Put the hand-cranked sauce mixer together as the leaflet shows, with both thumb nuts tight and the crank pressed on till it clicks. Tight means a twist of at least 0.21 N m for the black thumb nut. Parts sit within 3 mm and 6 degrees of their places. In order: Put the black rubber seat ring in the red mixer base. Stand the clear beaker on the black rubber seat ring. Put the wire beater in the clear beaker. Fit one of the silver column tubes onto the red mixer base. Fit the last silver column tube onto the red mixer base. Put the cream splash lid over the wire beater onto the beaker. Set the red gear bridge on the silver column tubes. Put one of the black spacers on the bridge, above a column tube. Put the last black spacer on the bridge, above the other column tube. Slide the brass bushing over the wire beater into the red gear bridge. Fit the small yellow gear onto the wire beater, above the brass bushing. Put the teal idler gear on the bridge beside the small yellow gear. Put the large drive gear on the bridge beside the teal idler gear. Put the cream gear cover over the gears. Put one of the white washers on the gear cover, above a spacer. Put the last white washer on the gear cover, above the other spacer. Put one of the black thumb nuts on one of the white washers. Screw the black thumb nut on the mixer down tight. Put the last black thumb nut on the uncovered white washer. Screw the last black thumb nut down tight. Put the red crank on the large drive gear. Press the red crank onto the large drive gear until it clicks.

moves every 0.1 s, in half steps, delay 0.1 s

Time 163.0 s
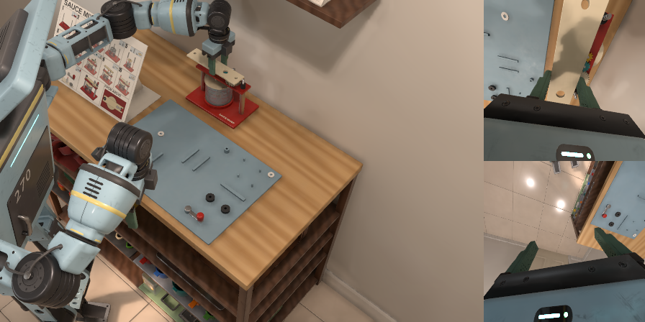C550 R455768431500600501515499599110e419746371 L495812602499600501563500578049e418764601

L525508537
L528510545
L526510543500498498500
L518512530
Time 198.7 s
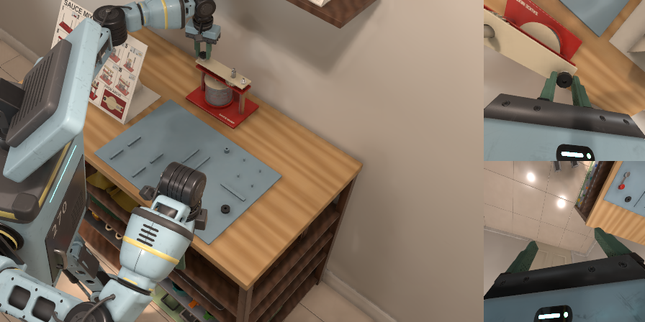C550 R483768406500600501515499599110e447746347 L481821629499600500413499550028e413764593

L502502500500604500500
L502502500500602500500
L500502500500602500500
L502502500500602500500
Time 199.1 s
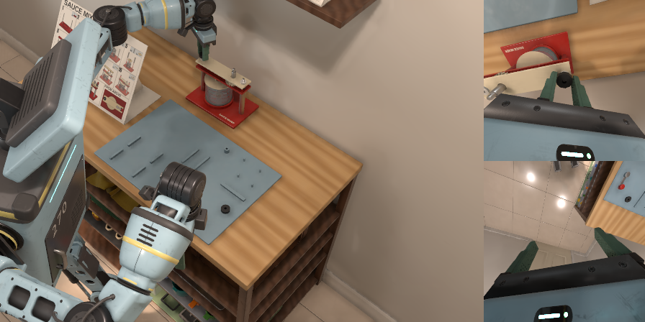C550 R483768406500600501515499599110e447746347 L481821629499600500474499596028e413764593

L502502500500602500500
L502502500500602500500
L502502500500602500500
L502502500500602500500
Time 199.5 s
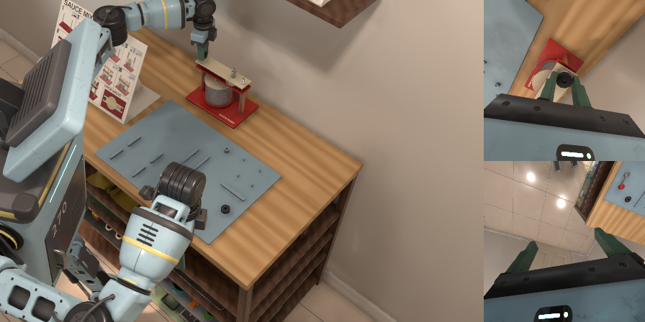C550 R483768406500600501515499599110e447746347 L481821629499600500540500592028e413764593

L502502500500602500500
L502502498500602500500
L502502498500602500500
L502502498500604500500
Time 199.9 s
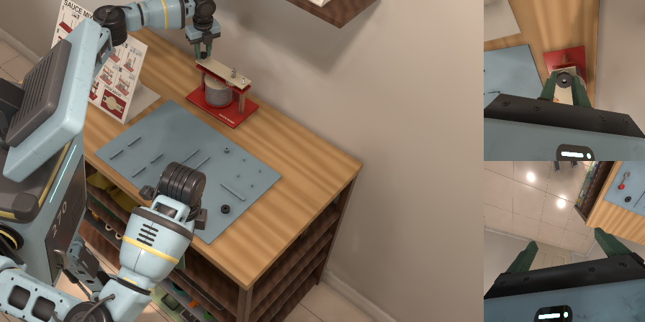C550 R483768406500600501515499599110e447746347 L481821629499600501593501537028e413764593

L502502498500602500500
L502502498500602500500
L502502498500602500500
L502502498500596500500
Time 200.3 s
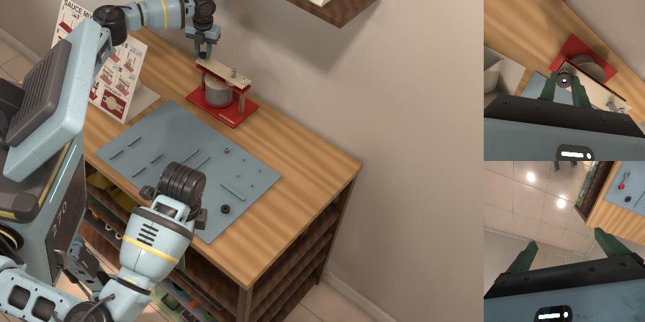C550 R483768406500600501515499599110e447746347 L481821629499600501592501461028e413764593

L502502498500560500500
hold
hold
hold
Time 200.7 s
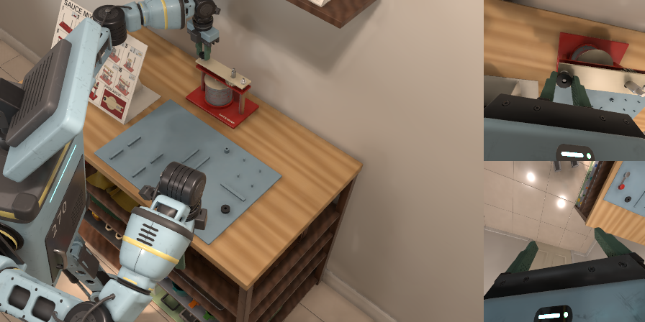C550 R483768406500600501515499599110e447746347 L481821629499600501572501431028e413764593

L500502498500454500510
L500502498500406500507
L500502500500390500500
L500498502500390500500
